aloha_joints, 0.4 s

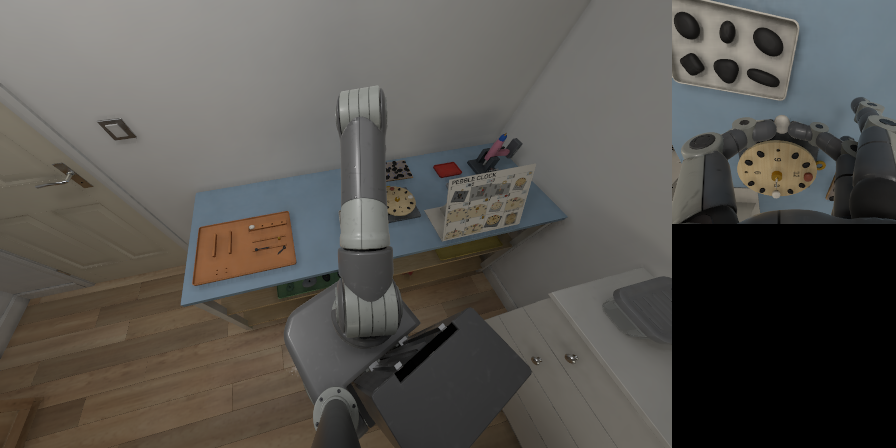R joints 31 53 -15 91 8 44 -46, 504 -395 104, 0 0 -100, 93 -36 0, 13, tips 0 -22 158, 30 95 177, 0 15 161, -30 95 177. Torso joints 882. Base. Head -34 57. Camera -1 117 939, 46 -31 -83, -56 -83 0
[0.537, 0.932, -0.261, 1.594, 0.139, 0.772, -0.797, 0.09, 0.000, -0.022, 0.158, 0.030, 0.095, 0.177, 0.000, 0.015, 0.161, -0.030, 0.095, 0.177, 0.882, 0.000, 0.000, 0.000, -0.592, 0.988]

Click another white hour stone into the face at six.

[0.672, 1.012, -0.256, 1.460, 0.113, 0.829, -0.908, 0.00, 0.000, -0.016, 0.155, 0.030, 0.095, 0.176, 0.000, 0.007, 0.156, -0.030, 0.095, 0.176, 0.883, 0.000, 0.000, 0.000, -0.590, 0.987]
